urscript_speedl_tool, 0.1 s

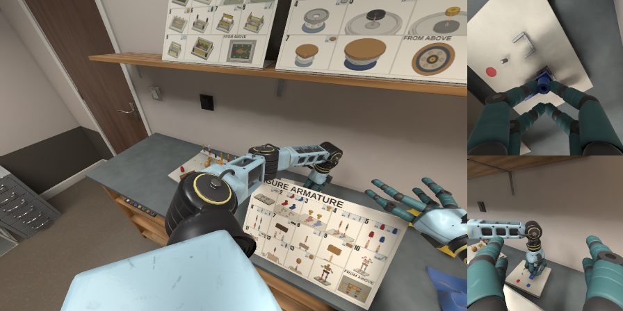R 426 317 262, -4 8 100, 100 0 4, 112, tips 19 -66 131, 19 66 131, -19 66 131, -19 -66 131. L 372 587 474, 2 100 -2, 82 -1 57, 11, tips 19 12 130, 19 -16 131, -19 -5 130, -19 5 130. Base. Head 72 38. Camera 654, 0 62 78, 100 0 0

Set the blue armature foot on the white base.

speedl(in_tool([0.000, 0.000, 0.000, 0.00, 0.00, 0.00]), a=5) # right
rq_move(0) # right
set_thumb([0.000, 0.000, 0.000]) # right
set_index([0.000, 0.000, 0.000]) # right
set_middle([0.000, 0.000, 0.000]) # right
set_ring([0.000, 0.000, 0.000]) # right
speedl(in_tool([0.002, 0.002, 0.023, 0.00, 0.00, 0.00]), a=5) # left
rq_move(255) # left
set_thumb([0.000, 0.000, 0.000]) # left
set_index([0.000, 0.000, 0.000]) # left
set_middle([0.000, 0.000, 0.000]) # left
set_ring([0.000, 0.000, 0.000]) # left
set_base([0.000, 0.000, 0.00])
set_head([0.00, 0.00])
